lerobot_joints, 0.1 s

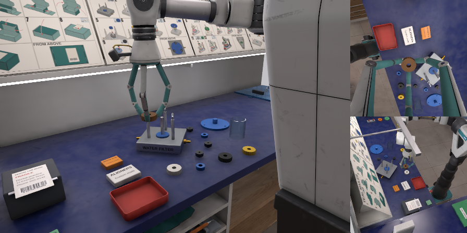R joints 87 32 -83 96 -93 95 -75, 494 -47 182, 0 0 -100, 76 -65 1, 38, tips 0 -26 198, 22 13 199, -22 13 199. Torso joints 452. Base. Camera -56 272 408, 75 -56 -35, -60 -80 -2
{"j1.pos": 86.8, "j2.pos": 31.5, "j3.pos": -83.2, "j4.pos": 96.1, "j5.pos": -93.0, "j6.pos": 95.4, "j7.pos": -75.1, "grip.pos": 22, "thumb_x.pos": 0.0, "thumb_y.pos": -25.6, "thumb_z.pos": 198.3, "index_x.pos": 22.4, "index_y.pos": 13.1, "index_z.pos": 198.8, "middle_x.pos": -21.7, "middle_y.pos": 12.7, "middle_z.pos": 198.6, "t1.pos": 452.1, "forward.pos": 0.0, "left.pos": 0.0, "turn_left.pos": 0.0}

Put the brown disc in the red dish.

{"j1.pos": 86.4, "j2.pos": 25.4, "j3.pos": -84.0, "j4.pos": 102.1, "j5.pos": -93.0, "j6.pos": 95.2, "j7.pos": -66.3, "grip.pos": 13, "thumb_x.pos": 0.0, "thumb_y.pos": -13.9, "thumb_z.pos": 195.1, "index_x.pos": 6.5, "index_y.pos": 2.5, "index_z.pos": 193.1, "middle_x.pos": -6.2, "middle_y.pos": 3.7, "middle_z.pos": 193.5, "t1.pos": 452.0, "forward.pos": 0.0, "left.pos": 0.0, "turn_left.pos": 0.0}
